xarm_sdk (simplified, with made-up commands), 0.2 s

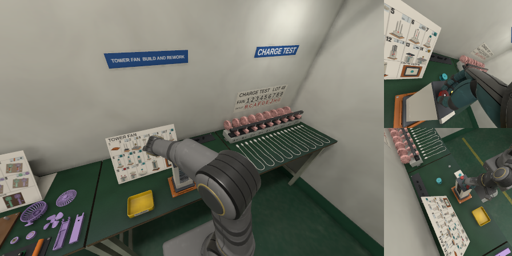R 458 59 254, 0 0 -100, 64 -77 0, 13, tips 14 24 104, 19 49 105, 5 51 105. Base. Camera 20 129 775, 75 -29 -60, -36 -93 0
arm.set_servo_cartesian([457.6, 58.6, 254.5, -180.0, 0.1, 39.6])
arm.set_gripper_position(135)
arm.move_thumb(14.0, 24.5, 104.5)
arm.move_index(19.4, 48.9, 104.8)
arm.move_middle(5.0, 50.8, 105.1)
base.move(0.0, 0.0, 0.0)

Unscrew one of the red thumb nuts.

arm.set_servo_cartesian([457.5, 57.7, 254.3, -179.9, 0.2, 69.6])
arm.set_gripper_position(0)
arm.move_thumb(13.5, 38.4, 100.2)
arm.move_index(18.6, 44.4, 103.1)
arm.move_middle(4.7, 45.2, 103.0)
base.move(0.1, 0.1, 0.0)
